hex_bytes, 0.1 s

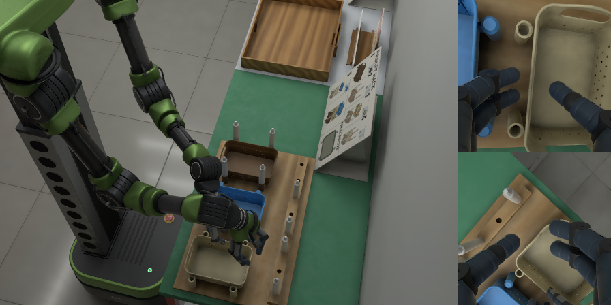R 45 1394 639, 18 95 -27, -84 1 -54, 29, tips 0 -23 145, 12 22 147, -12 23 146. L -37 1517 764, 29 93 -23, -24 -16 -96, 28, tips 0 23 146, 12 -22 147, -12 -21 146. Base. Camera 2483, -1 81 58, 100 1 0

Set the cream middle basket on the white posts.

800800800800800800C638008008008008008008008008007D180288C800800800CA18007E080780081A8008008157FF800800800
